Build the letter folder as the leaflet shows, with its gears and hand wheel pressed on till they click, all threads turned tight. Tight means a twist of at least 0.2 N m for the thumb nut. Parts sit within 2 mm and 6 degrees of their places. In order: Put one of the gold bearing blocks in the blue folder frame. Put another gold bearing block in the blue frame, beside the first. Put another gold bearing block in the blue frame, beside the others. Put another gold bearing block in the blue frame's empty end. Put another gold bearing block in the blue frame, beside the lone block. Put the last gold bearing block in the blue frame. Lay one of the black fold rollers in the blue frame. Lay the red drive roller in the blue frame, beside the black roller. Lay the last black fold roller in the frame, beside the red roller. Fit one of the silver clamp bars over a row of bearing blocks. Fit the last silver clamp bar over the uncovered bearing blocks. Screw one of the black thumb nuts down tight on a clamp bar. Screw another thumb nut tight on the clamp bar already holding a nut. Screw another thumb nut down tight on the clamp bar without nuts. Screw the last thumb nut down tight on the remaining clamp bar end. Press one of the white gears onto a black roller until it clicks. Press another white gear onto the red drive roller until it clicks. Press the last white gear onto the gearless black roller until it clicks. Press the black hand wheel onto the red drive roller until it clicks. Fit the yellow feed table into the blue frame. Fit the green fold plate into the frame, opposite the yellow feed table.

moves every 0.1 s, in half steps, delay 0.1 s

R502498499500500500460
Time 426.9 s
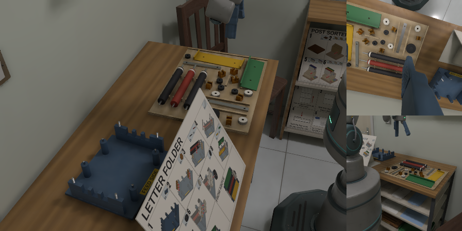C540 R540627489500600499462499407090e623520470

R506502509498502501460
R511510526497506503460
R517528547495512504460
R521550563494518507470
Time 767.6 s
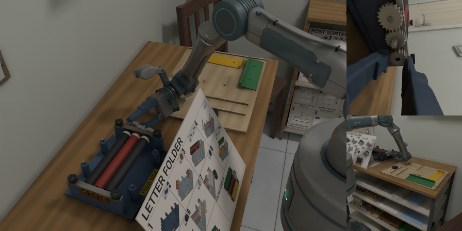C540 R458682458427509432469407521029e540598462

hold
hold
hold
R498496490
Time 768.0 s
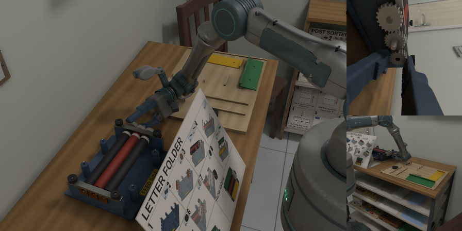C540 R457683458427509432469407521029e539598462

R495496484
R492498480
R493498483
hold
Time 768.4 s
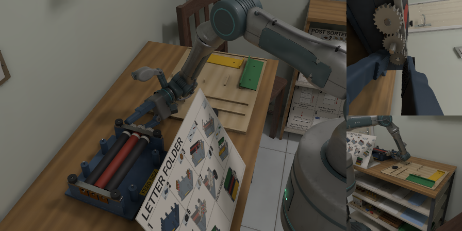C540 R456682456427509432469407521029e539597461

hold
R498498495
R503498499
R506498505
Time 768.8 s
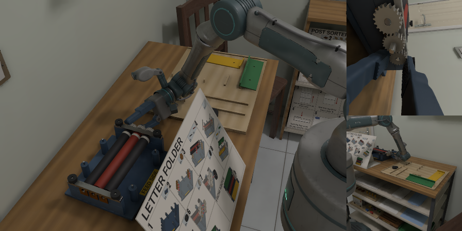C540 R456682456427509432469407521029e539597461

R507498508
R507498508
hold
hold
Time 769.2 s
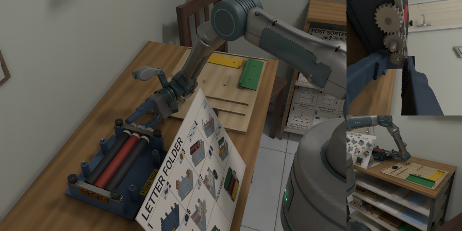C540 R457682457427509432469407521029e539598461

R500498496
R498498490
hold
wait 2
R500498496500500500510
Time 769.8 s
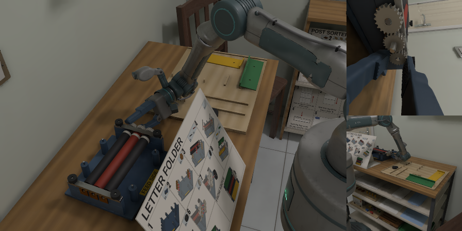C540 R457682456427509432469407521029e539597461

hold
hold
hold
hold
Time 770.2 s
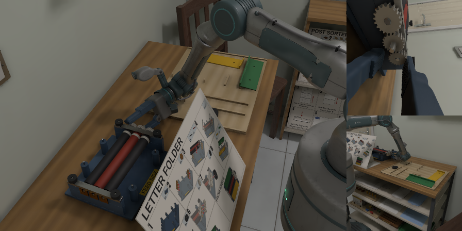C540 R457682456427509432469407521039e539597461

R500496496
R504496502
R507494513
R513494527
R518496536
